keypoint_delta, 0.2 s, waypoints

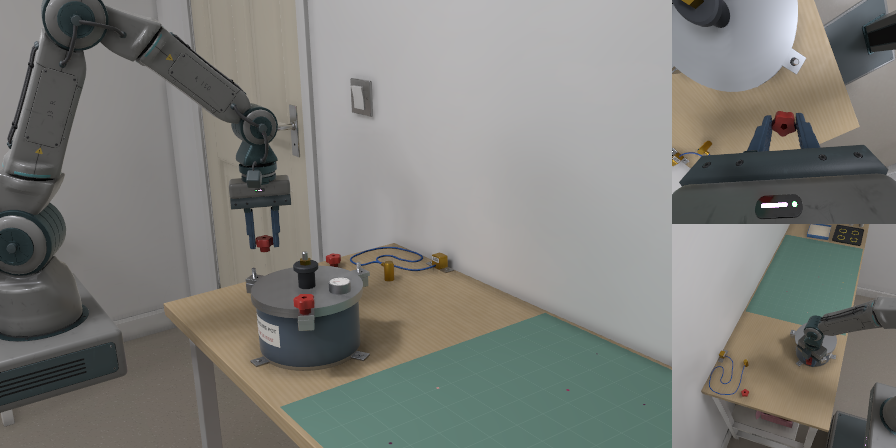R -161 485 1406, 0 100 0, -99 0 -10, 33. Camera 645, -2 31 95, 100 5 0

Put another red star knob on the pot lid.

R486485468489500516510500485
